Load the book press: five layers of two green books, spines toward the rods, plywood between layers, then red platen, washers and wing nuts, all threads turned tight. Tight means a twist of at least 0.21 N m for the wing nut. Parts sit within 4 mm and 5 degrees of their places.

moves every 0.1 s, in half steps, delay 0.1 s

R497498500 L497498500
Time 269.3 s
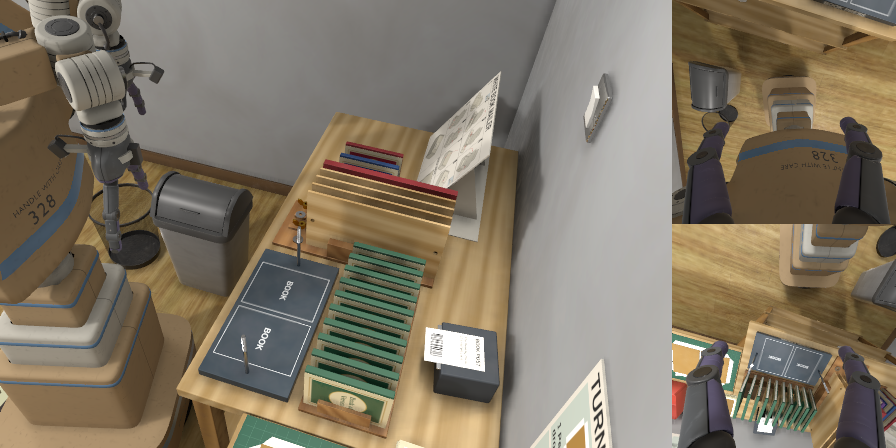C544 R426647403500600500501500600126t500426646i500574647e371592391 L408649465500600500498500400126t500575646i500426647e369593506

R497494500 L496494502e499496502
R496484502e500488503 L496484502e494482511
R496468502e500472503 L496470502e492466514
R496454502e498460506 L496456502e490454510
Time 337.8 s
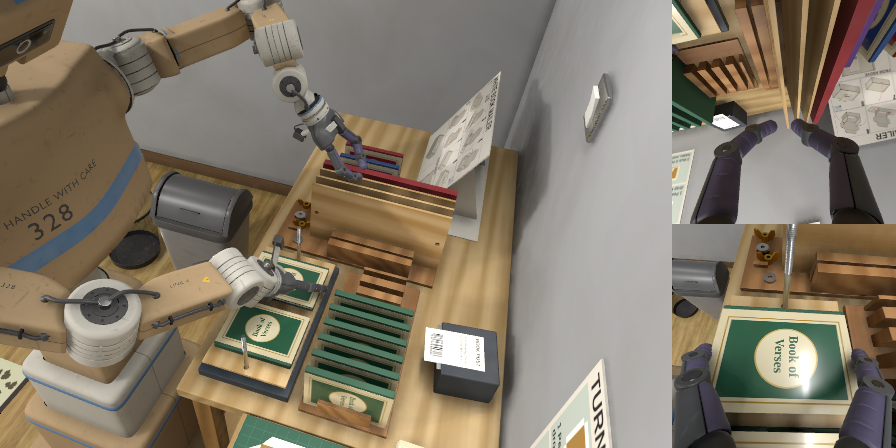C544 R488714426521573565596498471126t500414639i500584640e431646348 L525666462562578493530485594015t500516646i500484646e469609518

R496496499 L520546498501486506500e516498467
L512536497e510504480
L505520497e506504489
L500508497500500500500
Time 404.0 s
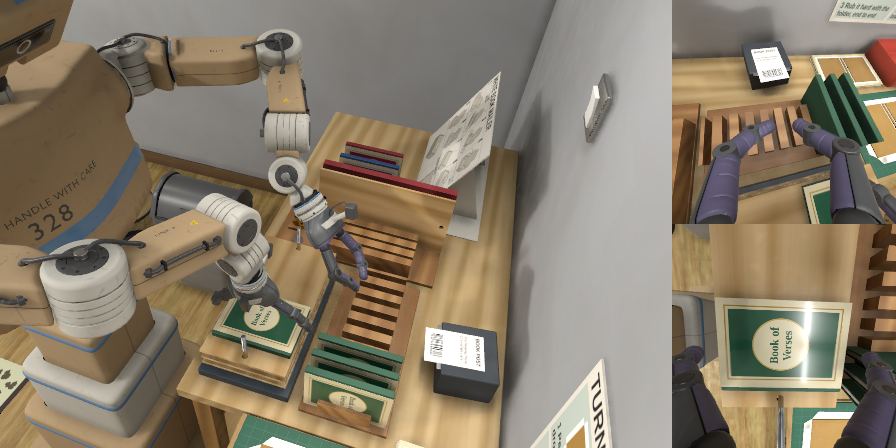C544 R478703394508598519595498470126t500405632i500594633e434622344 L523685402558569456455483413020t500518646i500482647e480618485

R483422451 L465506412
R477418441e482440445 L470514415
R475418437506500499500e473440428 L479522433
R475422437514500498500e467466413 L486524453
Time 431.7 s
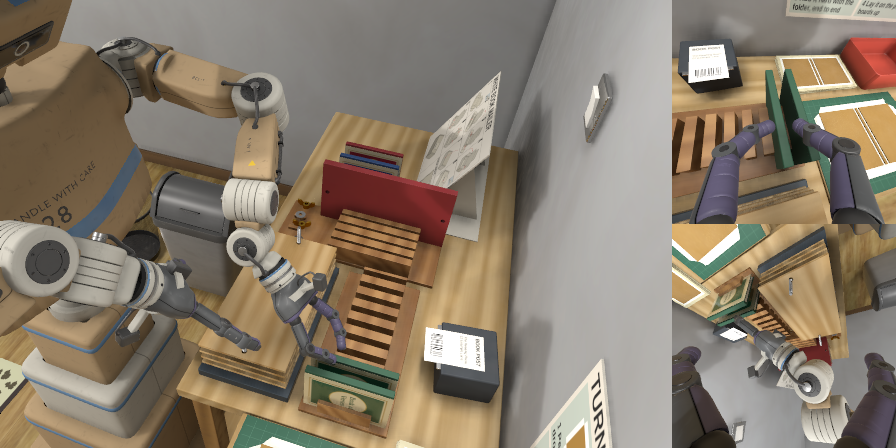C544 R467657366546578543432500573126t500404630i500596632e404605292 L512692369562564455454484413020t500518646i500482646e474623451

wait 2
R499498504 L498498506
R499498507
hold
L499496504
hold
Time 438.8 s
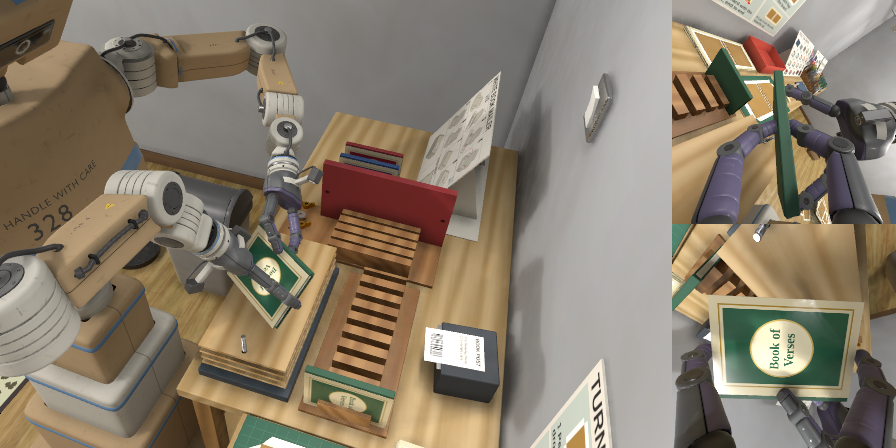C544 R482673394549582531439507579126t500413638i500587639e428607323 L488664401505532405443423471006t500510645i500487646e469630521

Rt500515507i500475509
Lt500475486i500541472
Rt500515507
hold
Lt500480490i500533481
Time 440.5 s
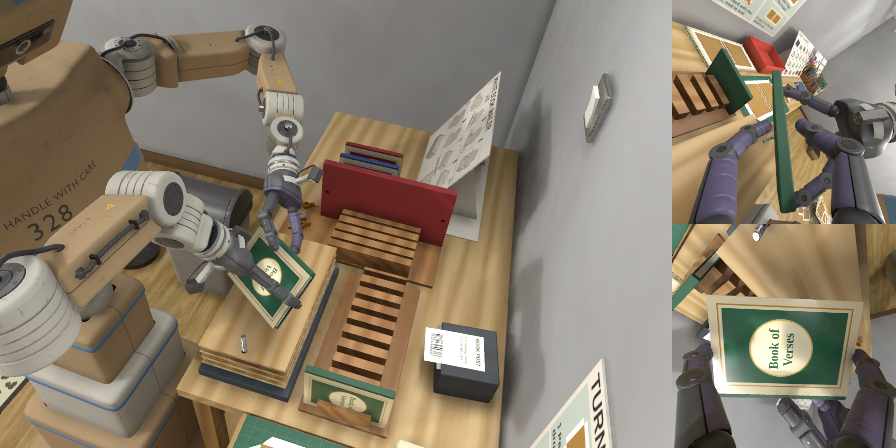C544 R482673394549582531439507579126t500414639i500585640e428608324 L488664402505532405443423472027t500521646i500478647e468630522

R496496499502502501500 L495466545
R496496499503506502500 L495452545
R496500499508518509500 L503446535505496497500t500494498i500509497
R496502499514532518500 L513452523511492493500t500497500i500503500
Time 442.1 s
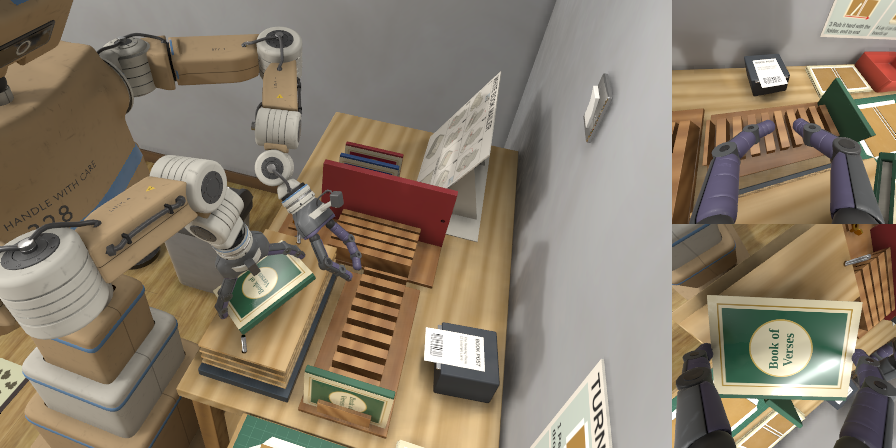C544 R480680394522595523581468550126t500414639i500584640e432608336 L521683406564560453453483414020t500519646i500482647e480621493

R493510499510582533500e509514543 L504506498
R493516499508578532500e506512535
R494528498506564525500e505514529 L497498498
R495544496505548519500
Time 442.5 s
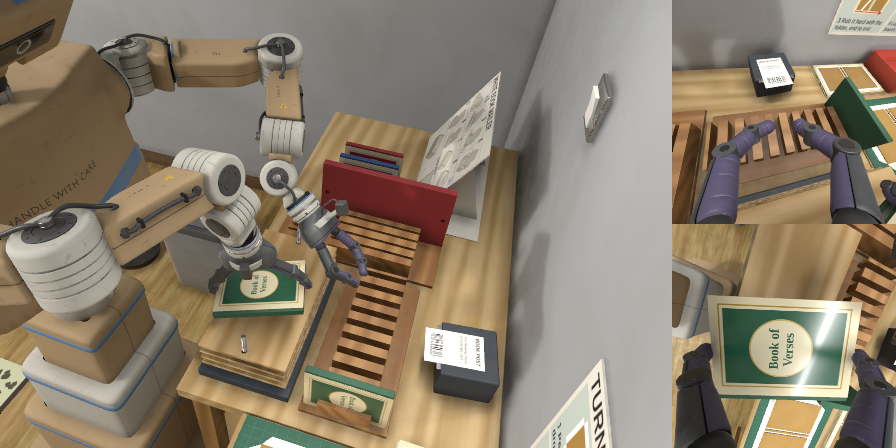C544 R479683394513597520599487501126t500414639i500584640e433608343 L523685406565560454454484413020t500519646i500482647e480623491

R495558496503526510500
R496564499500510503500
R496554499
R496536499
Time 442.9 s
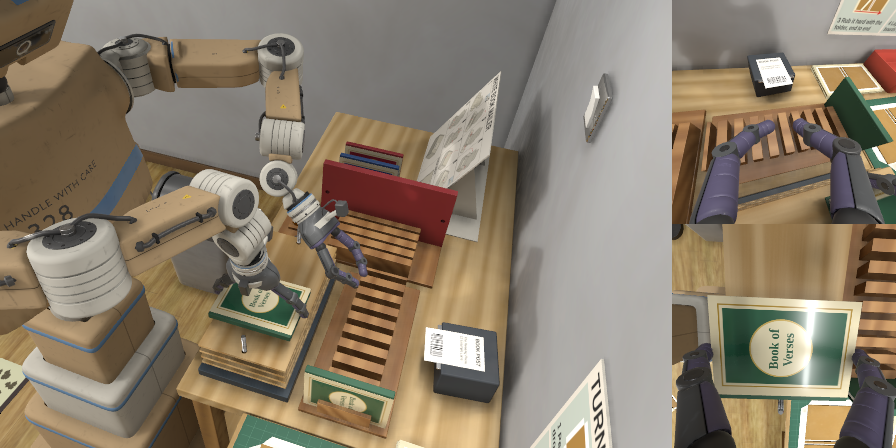C544 R478695394506598519596500471126t500414639i500584640e434616346 L523686406565560454454484413020t500519646i500482647e480623491

R497516498501500498500
hold
hold
hold
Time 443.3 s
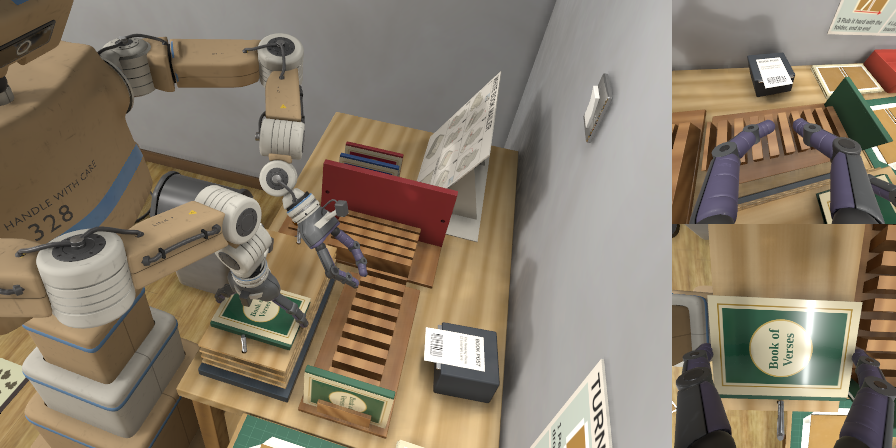C544 R479701394507598520596499471126t500414639i500584640e434619346 L523686406565560454454484413020t500519646i500482647e480623491

hold
hold
hold
R496494499
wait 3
R496498499t500515506i500478508
R496502499
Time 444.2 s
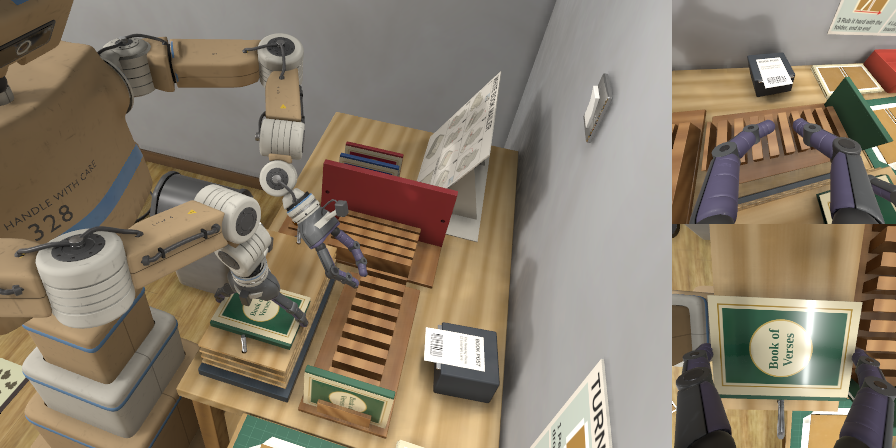C544 R478700394507598520596499471126t500414639i500584640e434619345 L523686406565560454454484413020t500519646i500482647e480623491

R497506498
R497508498
R495508496
R495506496t500511505i500484507
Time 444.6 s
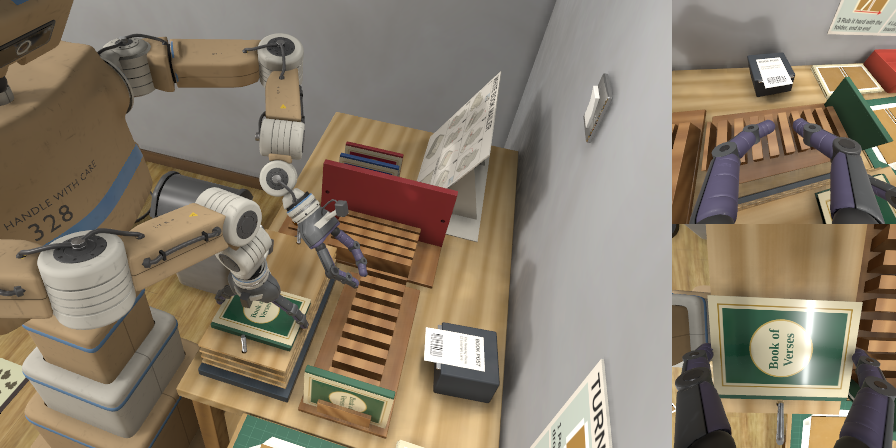C544 R479702394507598520596499471126t500415639i500585640e434620346 L523686406565560454454484413020t500519646i500482647e480623491

Rt500504502i500495503
Rt500499499i500501499
Rt500497498i500503498
Rt500495496i500504496
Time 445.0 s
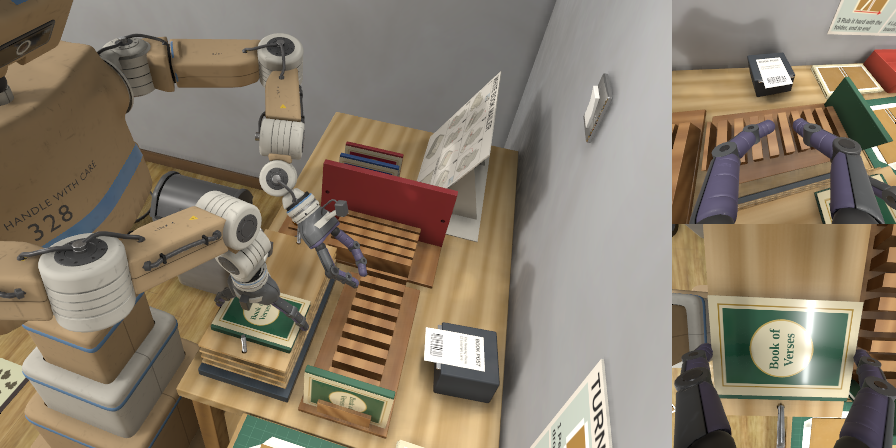C544 R478703394507598520596499471126t500414638i500587639e435621345 L523686406565560454454484413020t500519646i500482647e480623491

Rt500492493i500508494
Rt500493495i500506496
Rt500496497
hold
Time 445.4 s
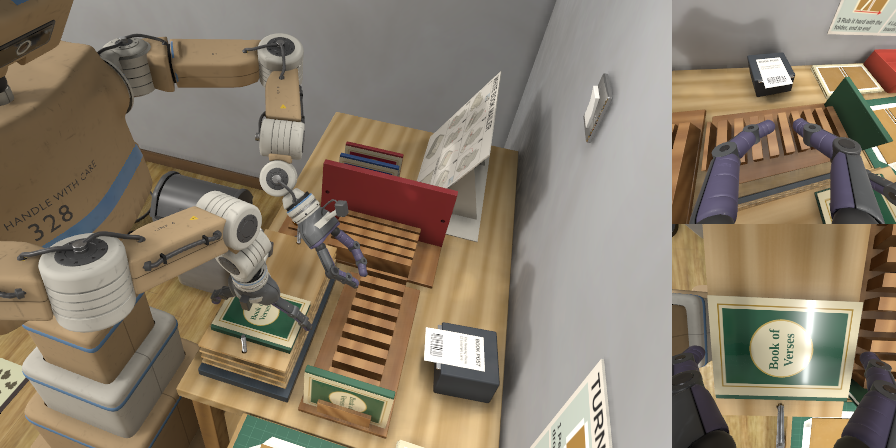C544 R478703394507598520596499471126t500405632i500594634e435621345 L523686406565560454454484413020t500519646i500482647e480623491

R496494499
R496488499 L497496495
R495474496 L491496483
R495460491t500498499i500502499 L486498466
R490442480 L477498441501500498500
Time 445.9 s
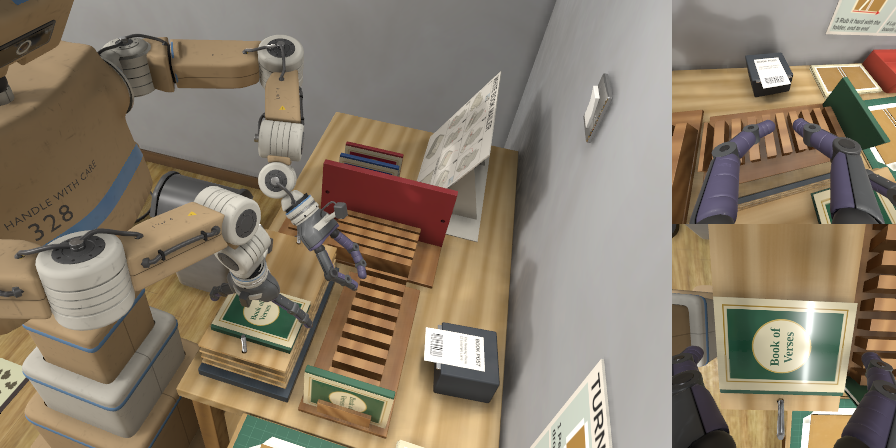C544 R478701394507598520596499471126t500405632i500594634e434620345 L522686404565560454453484413020t500519646i500482647e480623490

R486428469i500502499 L469498417
R482420452 L464500400
R479418440502500501500e481444447 L462500396
R477422436507500501500 L462502399
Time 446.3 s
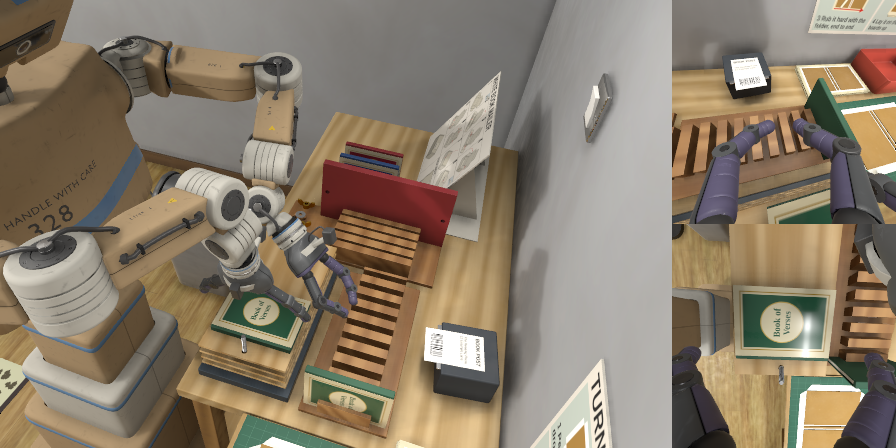C544 R476685386508598520596499471126t500403631i500596632e433612338 L517686386566560455453485413020t500519646i500482647e480624473

R477426436514500498500 L464502403
R480432438528498494500i500503498 L467512410
R482440445541498487500i500509494 L471522424
R484448449553496481500i500514491 L478526444
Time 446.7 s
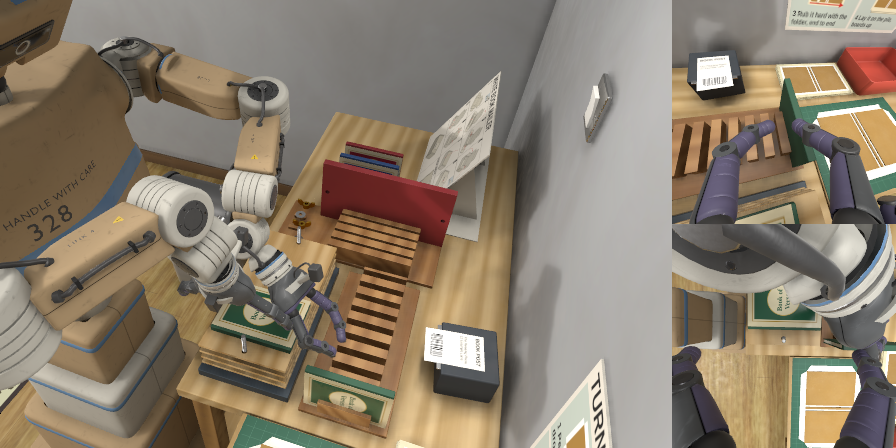C544 R472671373511594533595500470126t500403631i500591636e426605319 L511688367565561454453484413020t500518646i500482647e475627454

R479456445559498483500i500504497 L492522468
R482460452559498483500i500501500 L497514488500500497500
R484464459555498485500i500499501 L498504499
R489474469543498488500
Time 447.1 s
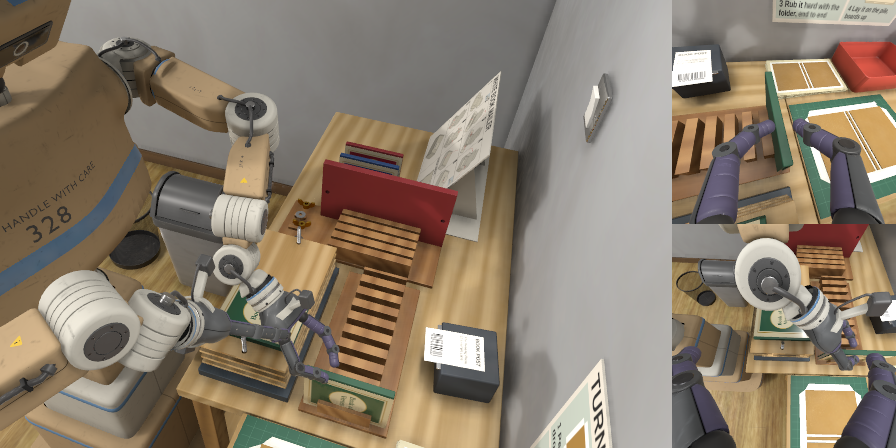C544 R469662363521572566595500470126t500403631i500598632e408617293 L509693360566560455453485413020t500518646i500482647e471630446

R492482478530500491500 L499498504
R495490491517500495500
hold
hold
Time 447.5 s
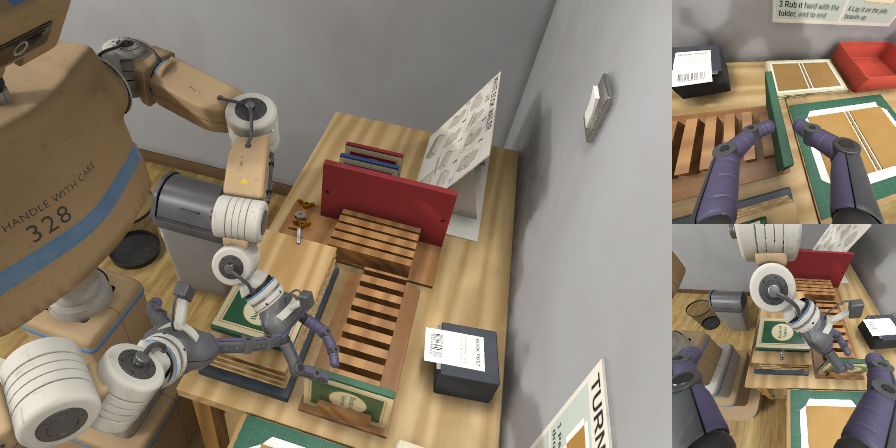C544 R468659359524558578596500471126t500403631i500597632e398625286 L509693361566560455453485413020t500518646i500482647e471630446

hold
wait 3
R501498506 L499496507
R501498508
R499498507 L499496507
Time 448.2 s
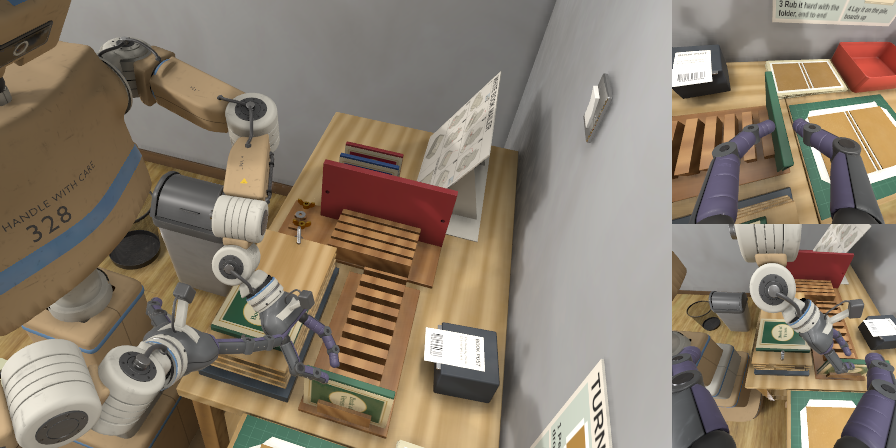C544 R468659359524557578596500471126t500403631i500597632e398625286 L509693361566560455453485413020t500518646i500482647e471630446

hold
hold
L499498502
L504500501
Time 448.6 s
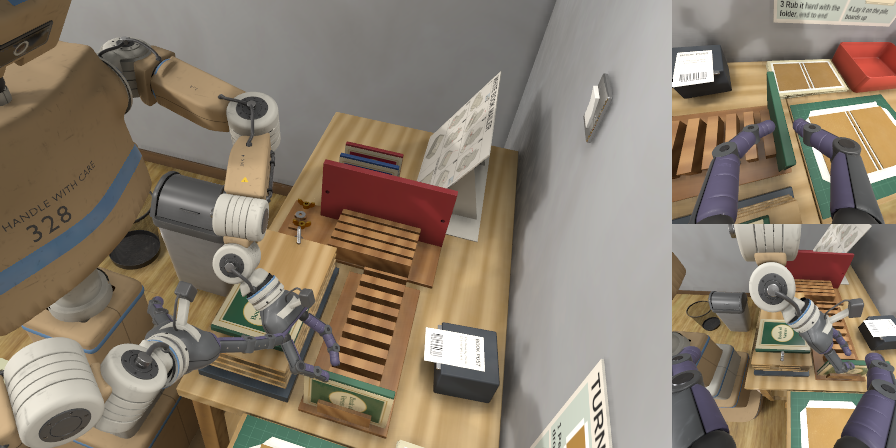C544 R468659360524557578596500471126t500403631i500597632e399625286 L510693361566560455453485413020t500518646i500482647e472630446

L508506499
L517512498
L524518496
L527520495
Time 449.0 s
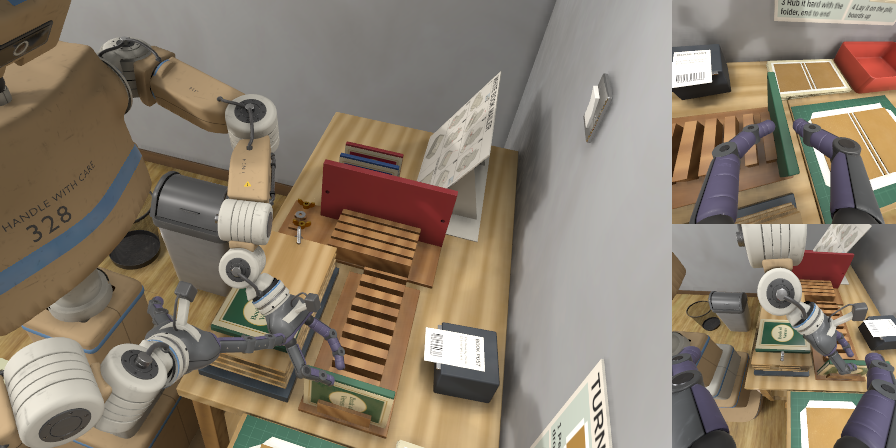C544 R468659360524557578596500471126t500403631i500597632e399625286 L513695360566560455453485413020t500518646i500482647e471631446

L525520494t500495500i500506500
L519514495
L511508499t500495500
L503502502t500495500i500506500
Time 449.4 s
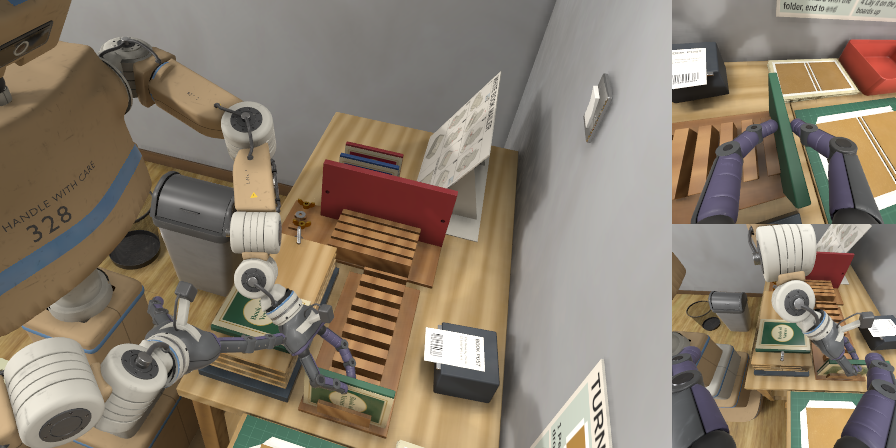C544 R468659360524557578596500471126t500403631i500597632e399625286 L518699359566560455453485413012t500515646i500486647e470634443

L502500504t500494498i500509497
Lt500483491i500525487
Lt500473484i500538475
Lt500471482i500540472
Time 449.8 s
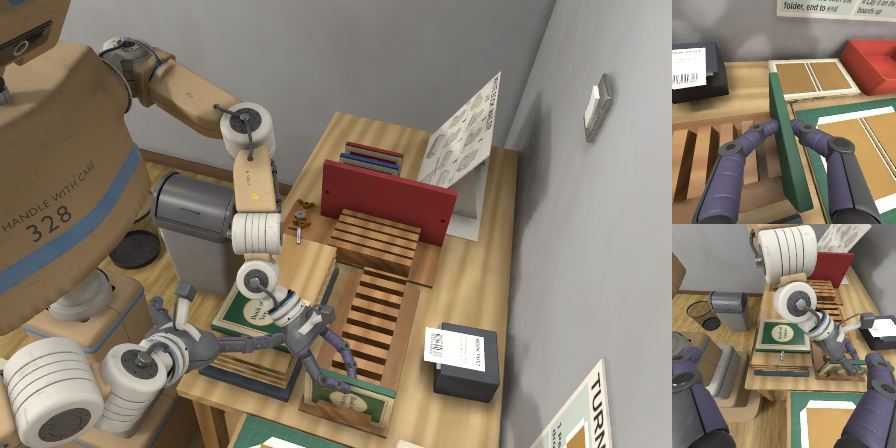C544 R468659360524557578596500471126t500403631i500597632e399625286 L518700359566560455453485413008t500513646i500488646e469634443

Lt500471483
L496494502
L496484502
L498466503
L497438508496500502500
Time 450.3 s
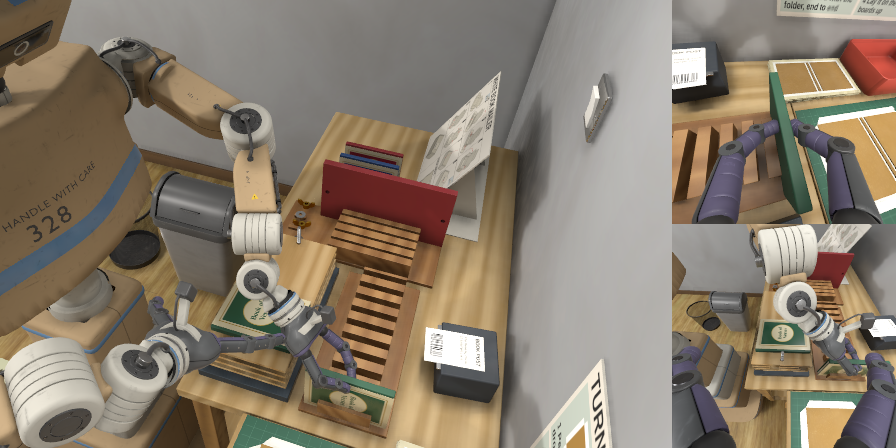C544 R468659360524557578596500471126t500403631i500597632e399625286 L518699359566560455453486413007t500512645i500489646e469634443

L494416513493500502500
L489404527488500503500
L485398539481500505500
L479406552473500509500
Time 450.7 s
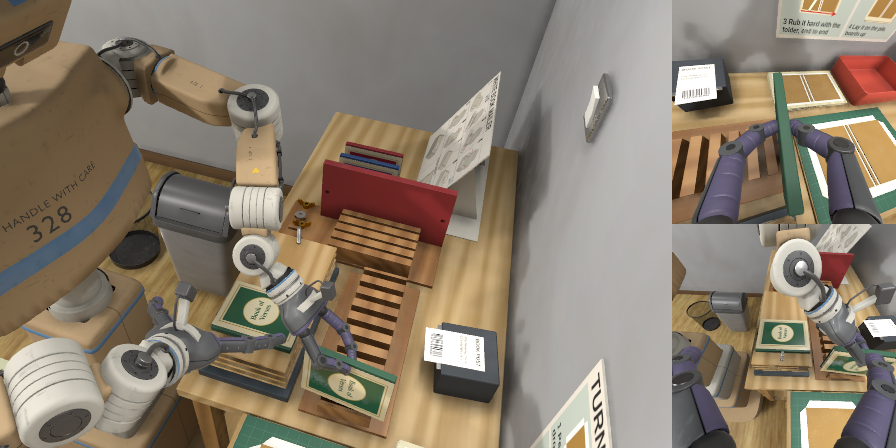C544 R468659360524557578596500471126t500403631i500597632e399625286 L517684361565559452454481414006t500511645i500489646e473625449

L475416564467500512500
L469444578459500513500
L462472590452500516500
L456498601445502518500
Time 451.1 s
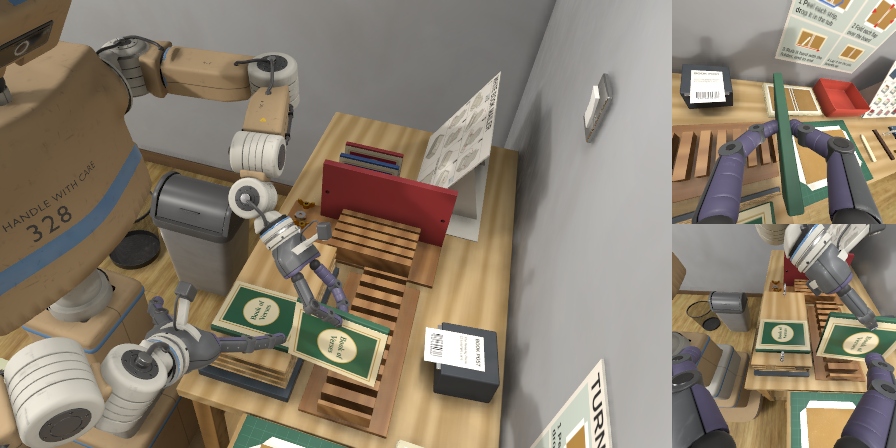C544 R468659360524557578596500471126t500403631i500597632e399625286 L512669372561551440456459420006t500511645i500489646e480621470

R499498504 L450512608441502520500
R500498516 L449516610438500520500
R506500531 L452514610440500519500
R514504557 L457514613438498517500
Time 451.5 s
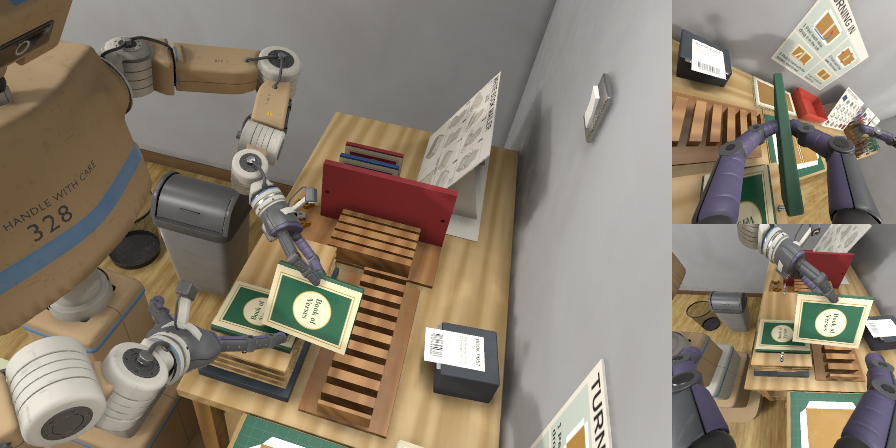C544 R468659361524557578596500471126t500403631i500597632e399625286 L502670392555532423463426443006t500511645i500488646e476636503

R522508581 L458514612436498516500
R527510598e560504547 L456516608438498515500
R531512606 L457514603440498514500
R530510605 L464510581453498511500
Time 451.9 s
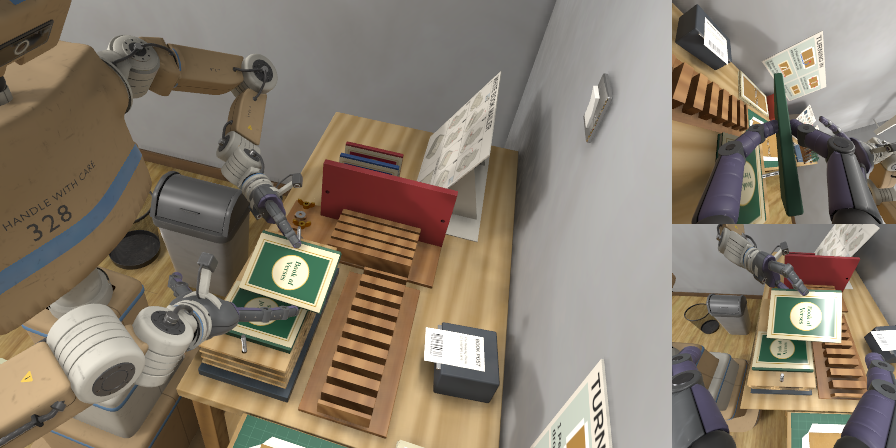C544 R473661376523558578596500471126t500403631i500597632e409627293 L493673414553505416475406478006t500511645i500488646e459651526

R526510597 L471506559465498508500
R519508576 L482502532479500504500
R511504547
R504500524
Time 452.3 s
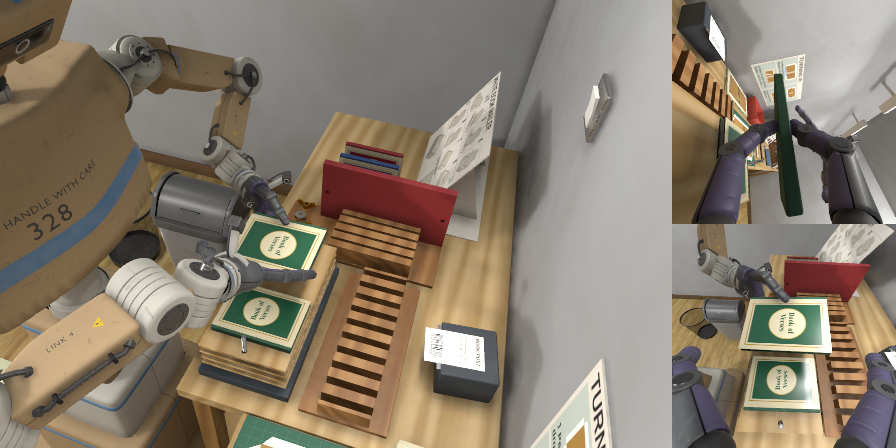C544 R479663396523558578596501471126t500403631i500597632e420628305 L487674427554488417482402502006t500511645i500488646e451654532

hold
hold
hold
hold
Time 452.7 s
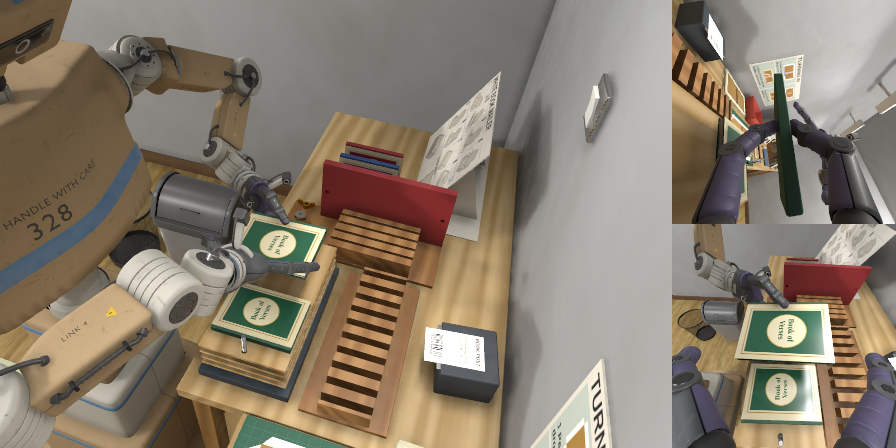C544 R479664399524558578596500471126t500403631i500597632e422629307 L487674427554487417482402503006t500511645i500488646e451655531

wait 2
R497498495 L495498496
L497498495
hold
R497496498
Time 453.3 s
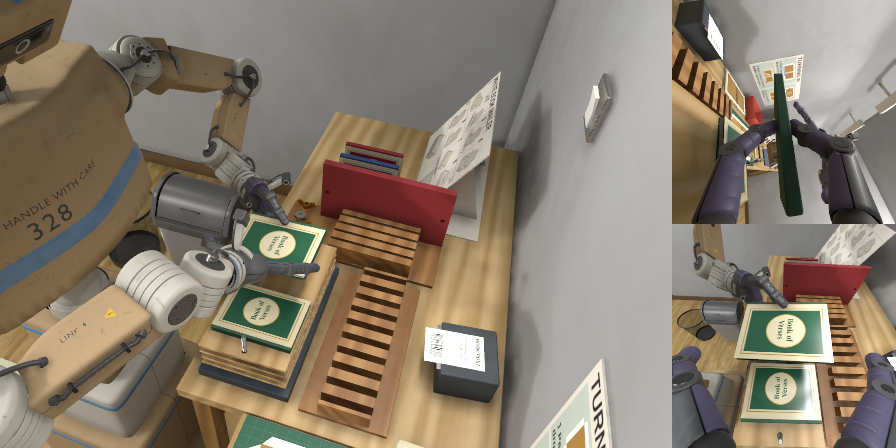C544 R479664398524558578596500471126t500403631i500597632e421629307 L487675427554487417482402503006t500511645i500488646e451655531

Lt500473484i500541472
Rt500501500i500499500
R498504509500500497500i500498501
R501514524497502495500
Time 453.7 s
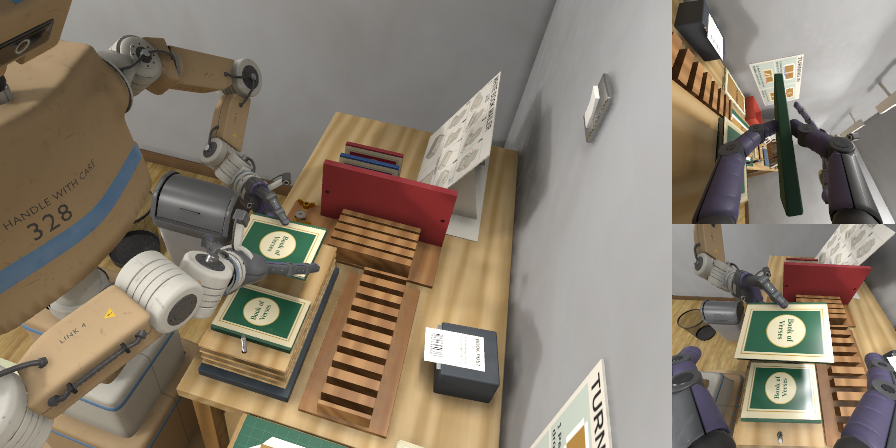C544 R480664398524558578596500471126t500404631i500596633e421629307 L487675427554487417482402503006t500511645i500488646e451655531

R507528543495506491500
R510538559491508488500
R511540560493508489500e524518544
R512536553496506492500t500501502i500498501
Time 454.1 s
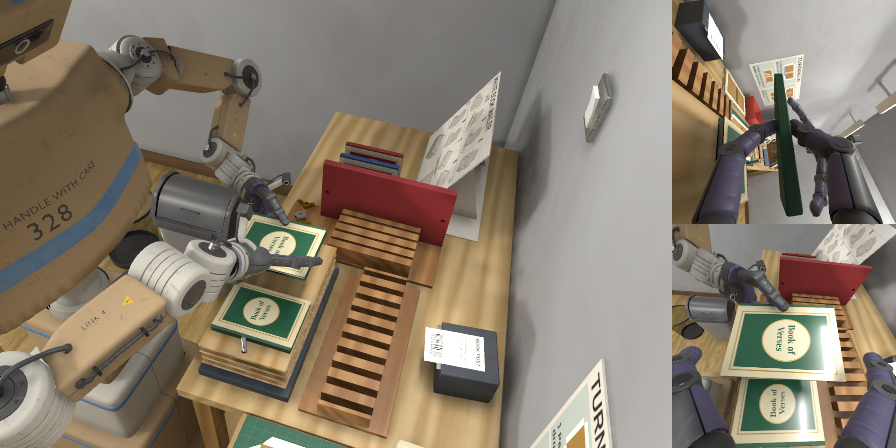C544 R482670408530559575594493468126t500404631i500595633e424632312 L487675427554487417482402503006t500511645i500488646e451655531

R511524534t500511509i500488508
R507516521500502497500t500512509
R501506508t500507505i500490507
Rt500505504i500498501
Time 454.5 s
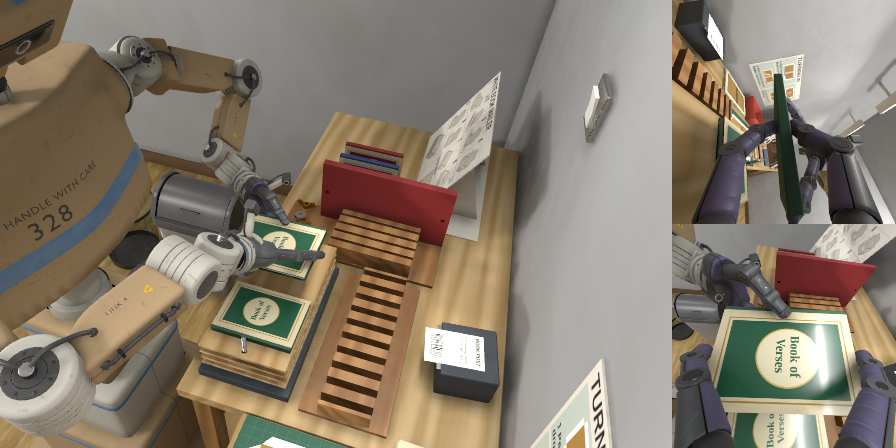C544 R484675415533559573593490466126t500413639i500588638e427635319 L487675427554487417482402503006t500511645i500488646e451655531

Rt500504502i500491504 L497496498497500500500
R497498500t500510504i500482507
Rt500514505i500472510
Rt500514506i500474510 L497494498500500500500
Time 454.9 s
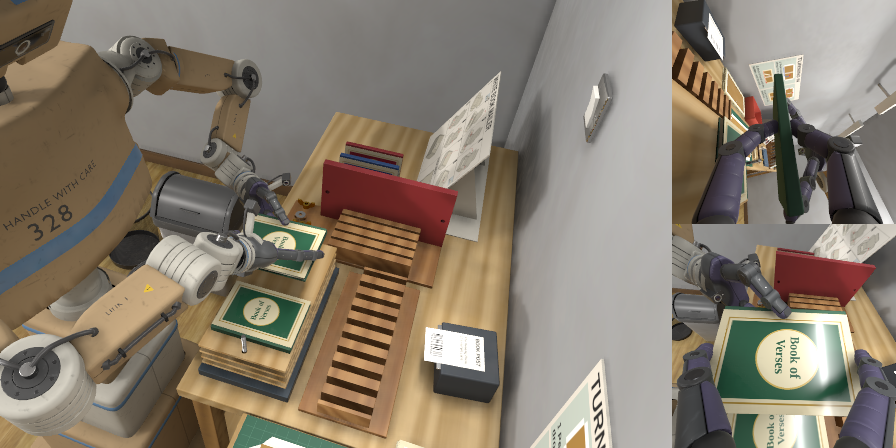C544 R484675415534559573593490465126t500415639i500586639e428635319 L487675427554487417482402504006t500511645i500488646e451656531

hold
hold
L497496498t500475486i500538475
Lt500488495i500519491
Lt500501500i500500501
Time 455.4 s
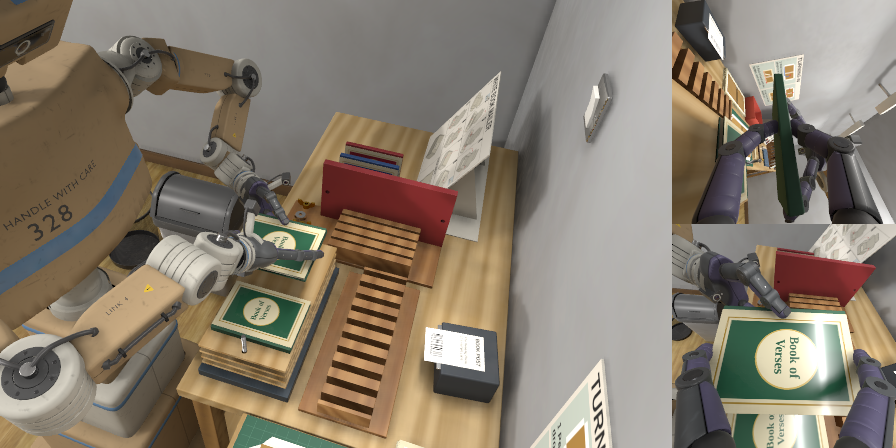C544 R484675415534559573593490465126t500415639i500585639e428635319 L487674427554487417482402503007t500511645i500488646e451655531

Lt500503500i500498500
Lt500504500i500496500
Lt500508500i500492499
Lt500508501i500492500
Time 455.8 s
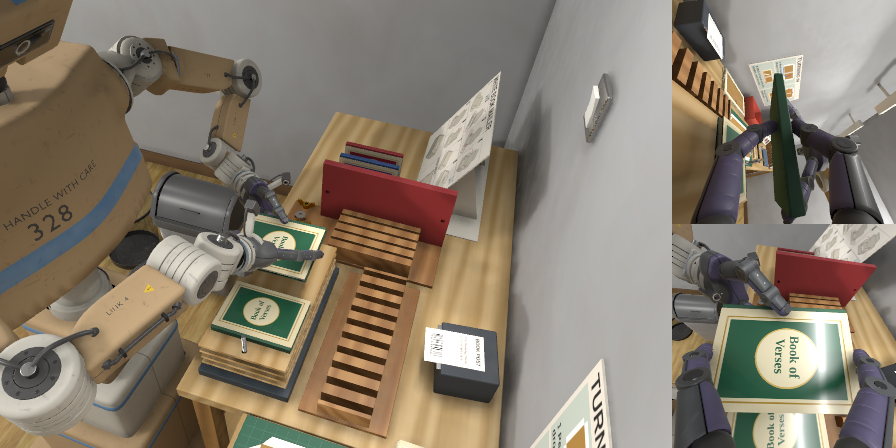C544 R484676415534559573593490465126t500415639i500585640e428635319 L487674427554487417482402504014t500515645i500485647e451655531

Lt500505501i500492500
Li500497500
L498500503i500501500
L497500508i500502500
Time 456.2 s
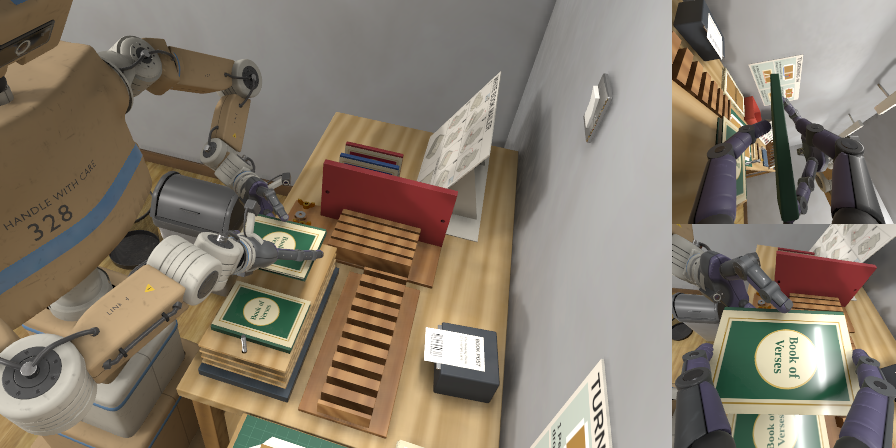C544 R484676415534559573593490465126t500415639i500585640e428635319 L487674427554487417482402504028t500522646i500477646e451656531

L497496520
L498488532
R497498500 L505472539499498504500
R499500504499498502500 L512450540499498512500t500502500i500498500
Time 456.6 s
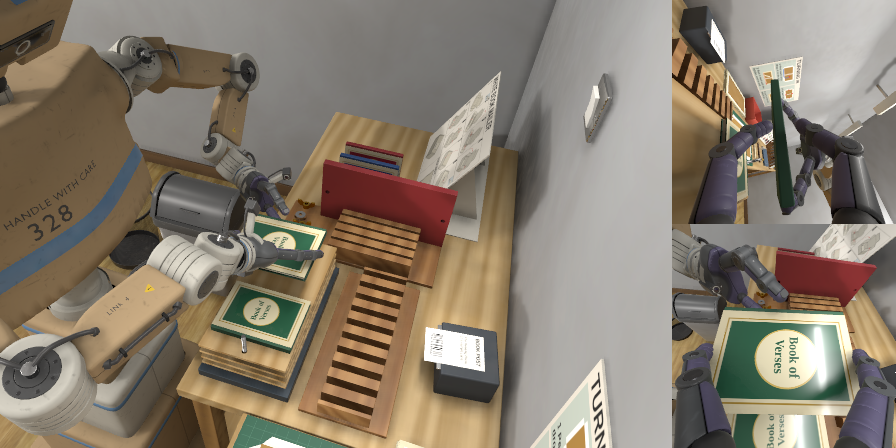C544 R484676415534559573593490465126t500415639i500585640e428635319 L488673432554487417482402504026t500522646i500479646e449653534

R504510518492498507500e515504540 L524440544496494530500
R508524535487496513500e524502570 L537444547495490552500
R511542544486494517500 L546454554492486572500
R511556544485494516500 L549466557492484585500
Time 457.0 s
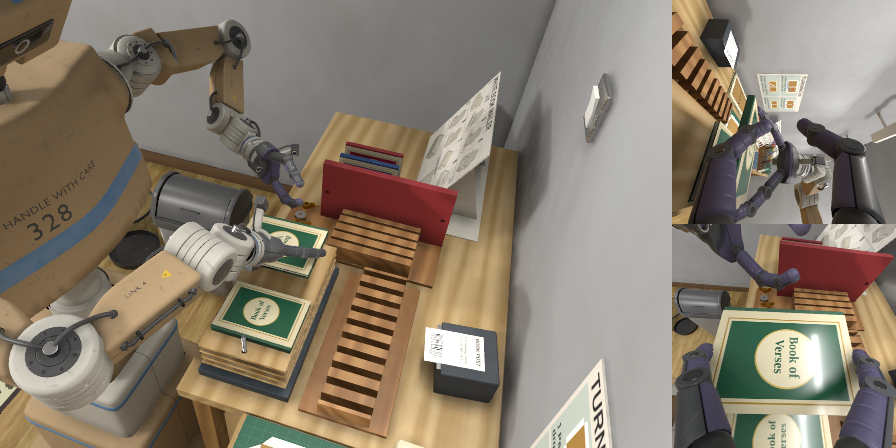C544 R486680420528565571595494468126t500415639i500585640e430636327 L494663441560500420509401507030t500523646i500477646e444639543

R506564531489496511500 L551474561491480592500
R502568514t500515506i500477508 L556478565490478594500
R499564502499500502500 L560484570488468593500
R498548499 L560494570486456589500
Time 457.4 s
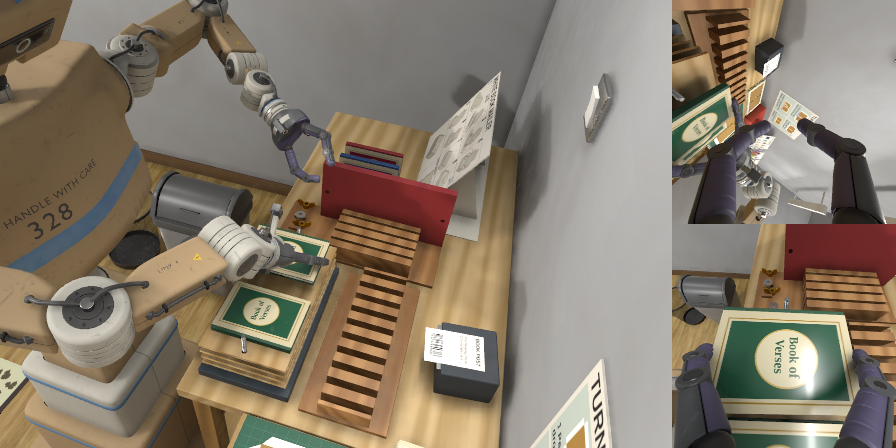C544 R488695426520572567596499471126t500415639i500585640e433637341 L506659455560533428564426520030t500524646i500477646e432624550

R498528499 L558504569485442580500
R496512499498502499500 L558514566486428570500
L557520563488418564500
Re500498503 L557524560489412560500e593502446
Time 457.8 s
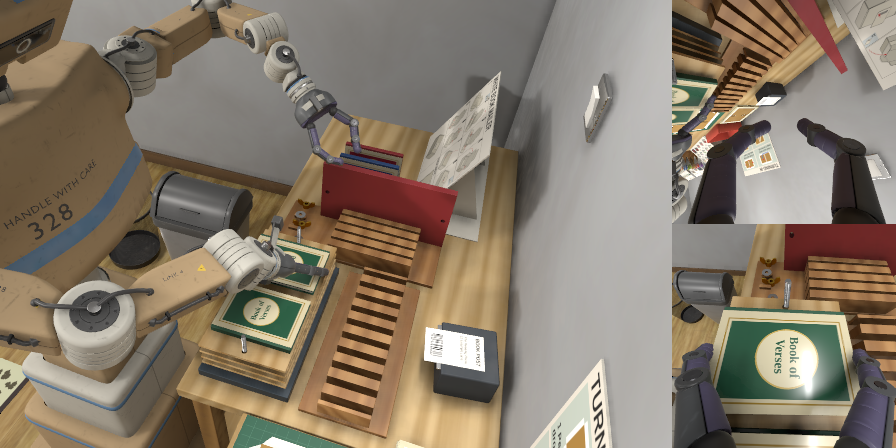C544 R488701426521572566596499471126t500415639i500585640e432641343 L519661470563559449575470558030t500524646i500477646e437623548

L558528556492416555500e599498436
Re501498506 L554532545494428546500e588492434
L542542528496450535500e567494444
L533548513500470520500e545500459
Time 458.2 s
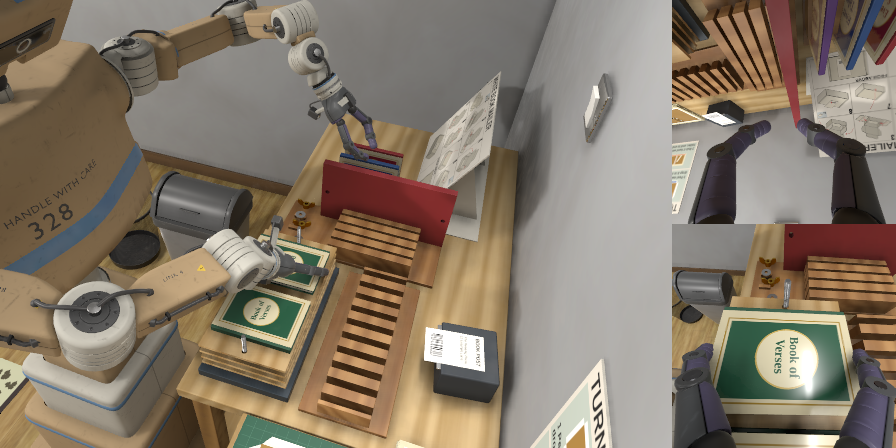C544 R488701426521572566596499471126t500415639i500585640e432641343 L531667482558578477539498592030t500524646i500477646e454622538

L523548500501486508500e527504475
L515538494e514508483
L508522493e510508487
R497496498 L501508496
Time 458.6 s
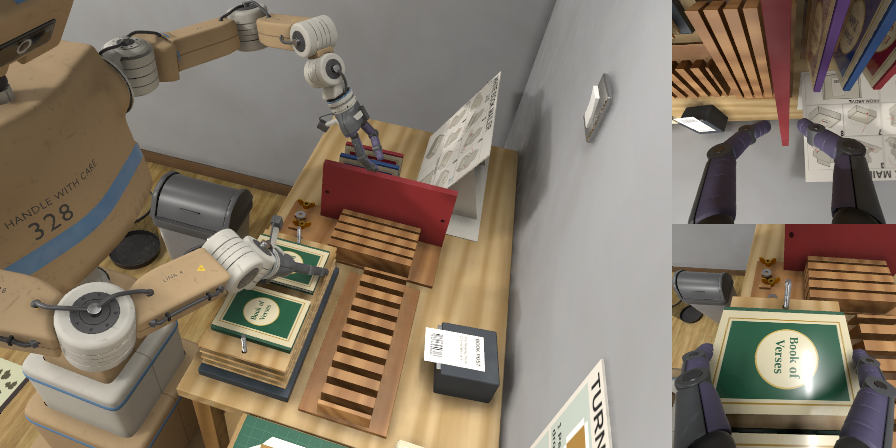C544 R488700426521572566596499471126t500415639i500585640e432641343 L536676483555582482530501595030t500524646i500477646e460623532

hold
hold
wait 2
R497498498 L500502497
R497502498503500500500 L504510495502500501500
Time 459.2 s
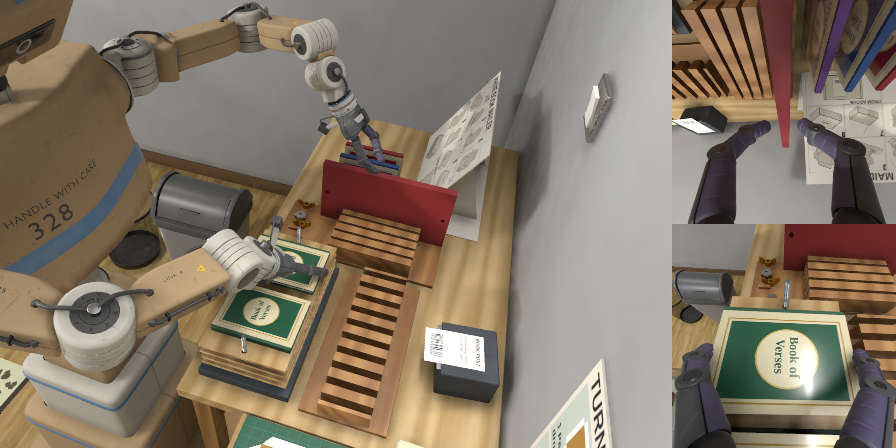C544 R488700426521572566596499471126t500415639i500585640e432641343 L537677483555582482530500595030t500524646i500477646e460623532

R497506498 L512520491
R498508496503500500500 L517528491
R495508496 L519532492
R494504498501500498500t500511505i500483507 L519530492t500494500i500505500
